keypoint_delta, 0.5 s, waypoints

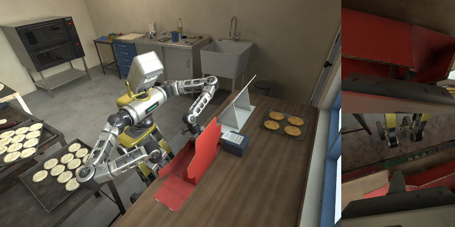R -126 805 649, 5 96 26, 60 -24 76, 0. L 136 834 804, 41 87 -29, 60 -2 80, 3. Base. Camera 865, -5 57 82, 100 9 0

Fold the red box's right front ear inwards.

R556498479514504470513506471 L500500499498501499503501506 B500500500
